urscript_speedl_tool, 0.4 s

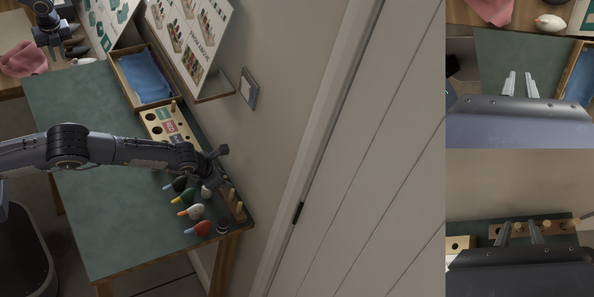R 150 1306 969, 58 77 28, 43 0 -90, 34. L -404 1232 1371, 8 100 4, 90 -9 43, 18. Base. Camera 1362, 8 76 64, 99 -11 0

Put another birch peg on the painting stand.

speedl(in_tool([0.002, -0.003, -0.001, 0.00, 0.02, 0.00]), a=5) # right
rq_move(255) # right
speedl(in_tool([0.000, 0.000, 0.000, 0.00, 0.00, 0.00]), a=5) # left
rq_move(213) # left
set_base([0.000, 0.000, 0.000])
